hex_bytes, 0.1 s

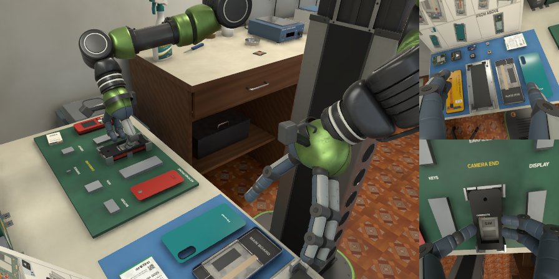R -207 456 663, 2 100 -3, -63 3 78, 38, tips 0 -28 129, 12 27 131, -12 27 131. L 108 337 311, -43 82 -37, -40 19 89, 126, tips 0 75 145, 12 -74 147, -12 -74 147. Base. Camera 491, 1 55 84, 100 -3 0

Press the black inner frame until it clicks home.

800800800800800800C1D800800800800800800800800800800800800800800800000800800800800800800800800800800800800
